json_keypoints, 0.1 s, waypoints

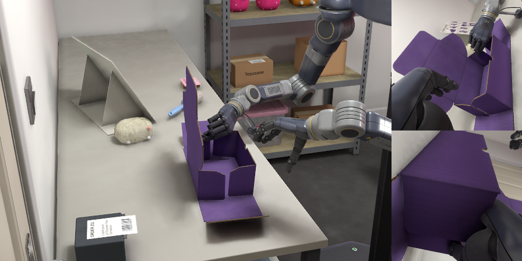R 584 -106 79, 93 -1 -37, 8 98 18, 0, tips 15 40 123, 17 51 125, 7 45 63, -10 43 56, -22 42 51. L 500 223 171, 41 -27 -87, -24 89 -39, 93, tips 15 8 124, 21 -98 127, 4 -102 126, -12 -101 122, -28 -97 106. Base. Camera 1058 1324 792, -27 -87 -41, -95 31 -3
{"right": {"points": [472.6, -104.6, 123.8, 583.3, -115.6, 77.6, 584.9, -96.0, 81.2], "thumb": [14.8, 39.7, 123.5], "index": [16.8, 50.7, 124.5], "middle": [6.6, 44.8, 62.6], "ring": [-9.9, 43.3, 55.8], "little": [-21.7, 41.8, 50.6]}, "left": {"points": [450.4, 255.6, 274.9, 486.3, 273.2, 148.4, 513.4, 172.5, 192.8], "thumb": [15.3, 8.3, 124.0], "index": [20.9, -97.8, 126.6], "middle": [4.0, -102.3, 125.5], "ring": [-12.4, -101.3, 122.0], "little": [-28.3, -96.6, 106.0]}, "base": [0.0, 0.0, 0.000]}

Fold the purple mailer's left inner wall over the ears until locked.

{"right": {"points": [472.9, -102.8, 115.5, 584.4, -113.1, 71.3, 585.8, -93.4, 74.7], "thumb": [25.4, 70.1, 108.2], "index": [23.8, 20.5, 106.3], "ring": [-10.0, 43.5, 55.7], "little": [-21.4, 41.8, 50.6]}, "left": {"points": [461.7, 282.2, 262.1, 505.8, 285.5, 140.8, 523.0, 201.4, 182.3], "thumb": [15.3, -4.3, 124.4], "index": [21.1, -92.7, 125.5], "middle": [4.0, -91.3, 125.5], "ring": [-12.5, -90.0, 121.4], "little": [-27.3, -92.7, 107.9]}, "base": [0.2, 0.8, 0.000]}
